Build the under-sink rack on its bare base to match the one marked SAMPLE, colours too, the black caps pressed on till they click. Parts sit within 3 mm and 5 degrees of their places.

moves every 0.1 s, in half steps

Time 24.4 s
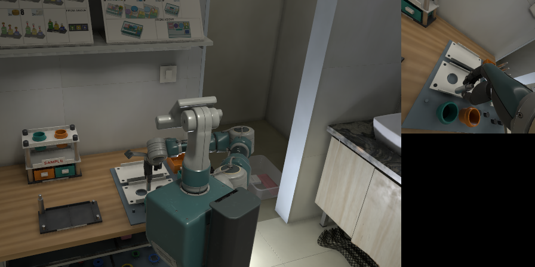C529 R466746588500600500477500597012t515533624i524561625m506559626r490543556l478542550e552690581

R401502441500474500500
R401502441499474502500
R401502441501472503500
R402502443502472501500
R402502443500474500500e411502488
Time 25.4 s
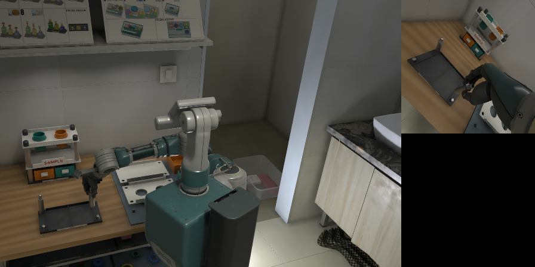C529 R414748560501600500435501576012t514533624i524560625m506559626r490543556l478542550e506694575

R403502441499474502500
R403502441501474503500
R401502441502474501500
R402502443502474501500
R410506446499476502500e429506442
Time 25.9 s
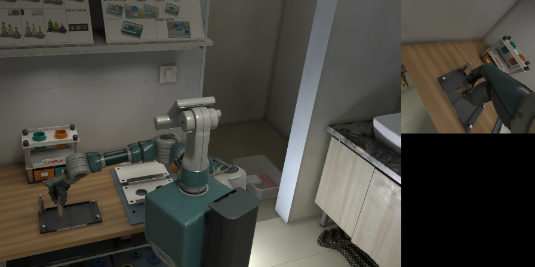C529 R388749545501600500419500558012t514533624i524560625m506559626r490543556l478542550e485695563

R422512454499478502500e440502446
R449522472501486503500e462508462
R478528486501494503500e481516479
R497520497e497518492
Rt501512497e499508497
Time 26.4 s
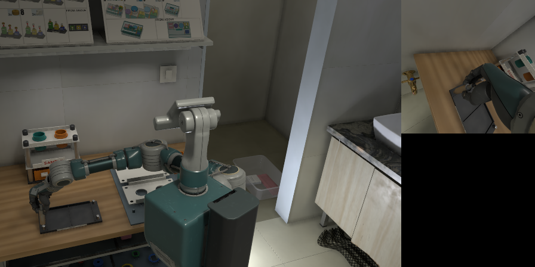C529 R377754539500600500413500549012t514533624i524560625m506559626r490543556l478542550e477697555

hold
R500500500
hold
R501500498
hold
hold
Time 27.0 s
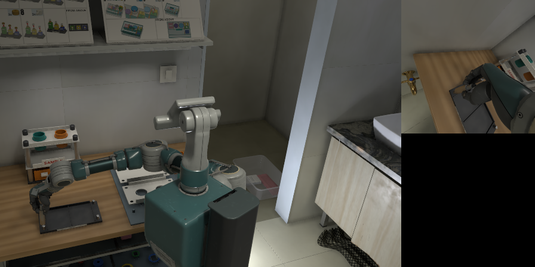C529 R377755539500600500413500549012t514533625i524560625m506559626r490543556l478542550e477697555

hold
R503500499
hold
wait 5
R497506501500500496500
R492514503498500490500
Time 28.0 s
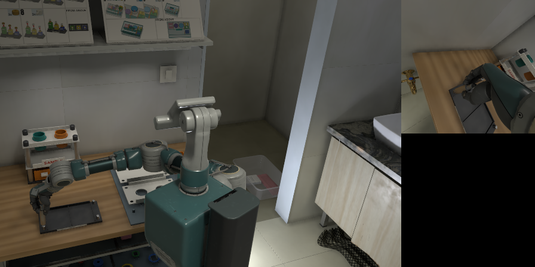C529 R377756540502600500413502549012t514533625i524560625m506559626r490543556l478542550e477697554

R493518501
R498516499
R503514499
R503516499
R501520498
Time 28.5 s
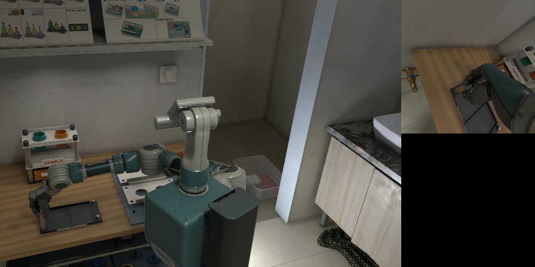C529 R376760540504600499413504549012t514533625i524560625m506559626r490543556l478542550e475699552

R501522498
R501514498
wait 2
Rt501509498i499495499m500495498
Rt500503499i500498499m500498499
Rt500499500i500501500m500501500
Rt500499500m500502500
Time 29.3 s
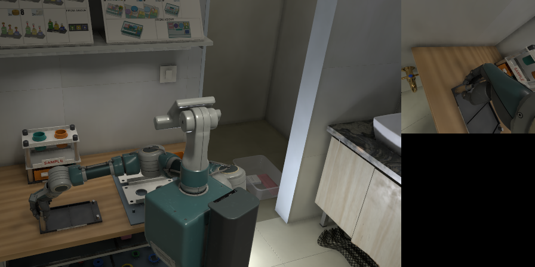C529 R376762540504600499413504549014t514531625i524561625m506560626r490543556l478542550e475701552

Rt500499500i500502500m500502500
Rt500498500i500503500m500502500
Rt500494500i500506500m500506500r500499501l500499501
Rt501492500i500508500m500509500r500499502l501497503
Rt501494500i500505500r500498506l500499504
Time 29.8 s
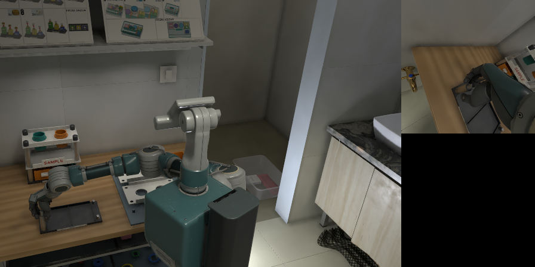C529 R376763540504600499413504549029t515524625i524569625m506568626r490542557l478540552e475701552

Rr500499504l500499503
Rr500499507l500499505
Rl501499504
R501494498r500499503l501500504
R501472498r500500502
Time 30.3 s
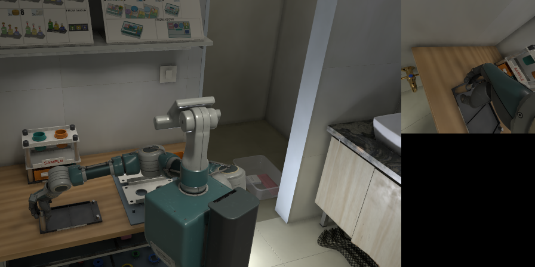C529 R376762540504600499413504549033t515523625i524570625m506571626r490540565l479539559e475701552

R503446499t500501500r500500501
R514424504500502500500e507460518
R528422510500506500500e518456529
R559444525500512500500e541468548
R587474537500520500500e560488558
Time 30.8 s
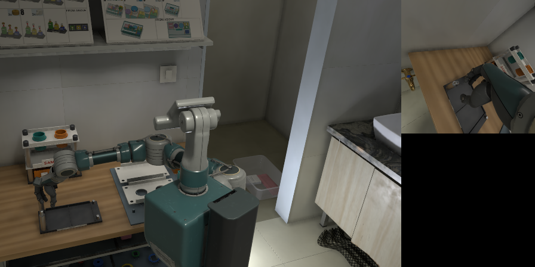C529 R384746544503600499416504555032t515524625i524570625m506571626r490540566l479539559e480692559

R602492546500524500500e577498563
R604498546501524498500e578498557
R606502547501524498500e578500551
R604500546501524498500e581500545
R605500545501524498500e583500540
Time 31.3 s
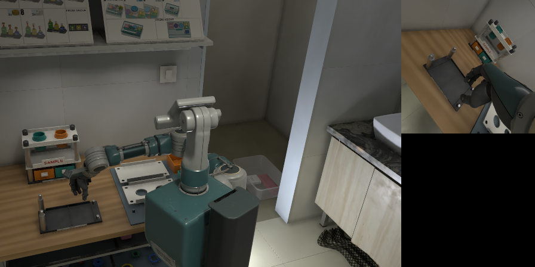C529 R411746556503600499430503571032t515524625i524570625m506571626r490540566l479539559e501692573

R605500545501524498500e585496536
R604500546500524500500
R604500546500526500500
R602498546501526498500
R603500544501524498500e590492514
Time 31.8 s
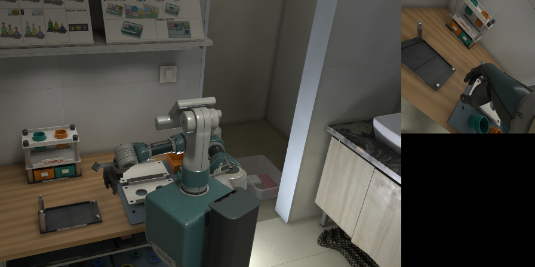C529 R438745568502600499447502585032t515524625i524570625m506571626r490540566l479539559e524691581

R602500546501524498500
R604498546500524500500
R602500546500524500500
R603498544501524498500
R603500544501524498500e601492487
